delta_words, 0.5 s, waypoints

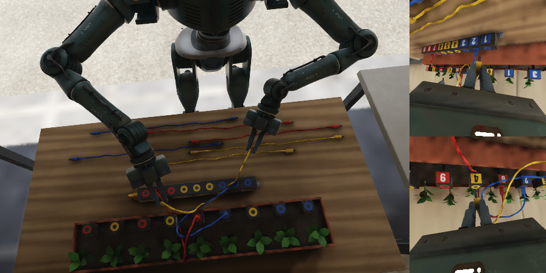R -155 708 108, 30 61 -73, 90 9 44, 11. L 127 771 286, -33 62 -72, 88 -8 -47, 11. Base. Camera 1729, -4 92 40, 100 4 0

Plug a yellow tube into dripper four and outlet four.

R right 12 down 12 near 42 tipnear 5 cw 6 tipright 8 close 10 L left 17 down 14 near 38 tipnear 5 ccw 5 tipleft 7 close 11 B500500500
